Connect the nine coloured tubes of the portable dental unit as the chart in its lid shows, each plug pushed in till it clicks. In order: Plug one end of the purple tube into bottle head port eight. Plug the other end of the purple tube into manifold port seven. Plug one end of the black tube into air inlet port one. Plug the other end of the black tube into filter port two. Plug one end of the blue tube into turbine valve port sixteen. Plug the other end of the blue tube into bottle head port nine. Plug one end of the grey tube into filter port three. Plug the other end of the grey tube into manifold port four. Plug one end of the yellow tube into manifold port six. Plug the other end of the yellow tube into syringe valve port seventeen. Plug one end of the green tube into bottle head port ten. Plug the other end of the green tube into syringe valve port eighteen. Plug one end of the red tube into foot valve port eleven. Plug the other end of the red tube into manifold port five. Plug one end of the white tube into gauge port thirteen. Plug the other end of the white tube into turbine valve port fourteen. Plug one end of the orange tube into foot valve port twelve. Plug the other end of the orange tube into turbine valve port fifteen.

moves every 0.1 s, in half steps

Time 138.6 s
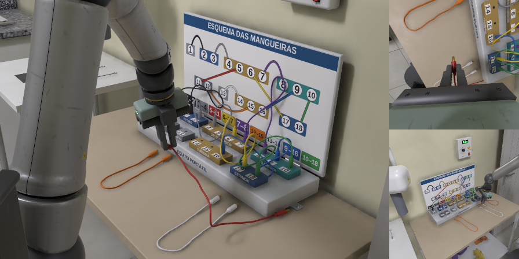C526 R486621484513598517588481544010e465517398

R404496569497466492500
R406492568497466490500
R401488568499464488500
R404482569499464488500
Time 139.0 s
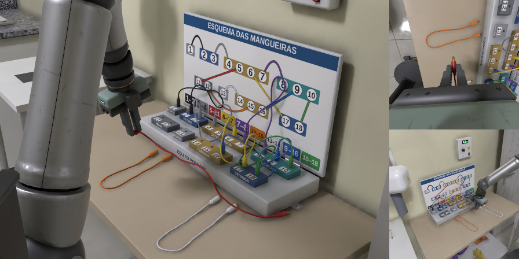C526 R464619500516597518571476566010e464520409

R408476568499466488500
R411468568499466486500e481526555
R414456566499466483500
R422446565499466483500
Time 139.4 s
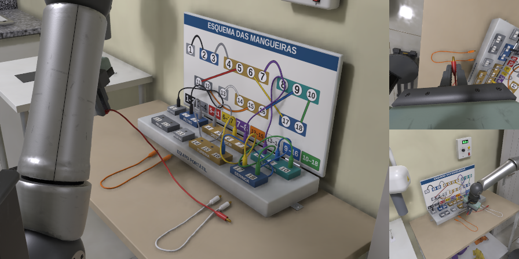C526 R446613513520596521551471581010e459526421

R426436564499466483500
R435428563500468480500
R446420564500468477500
R456414567500466477500
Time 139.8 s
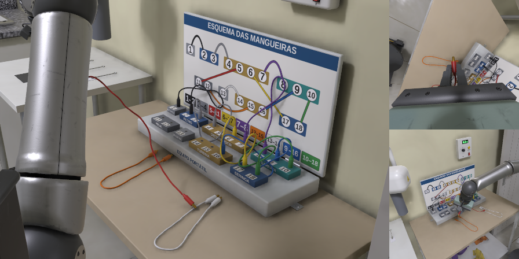C526 R429596529529592527520466592010e450533432

R474416575499468476500
R498426580499470473500
R538458582498470471500
R571490579498470471500
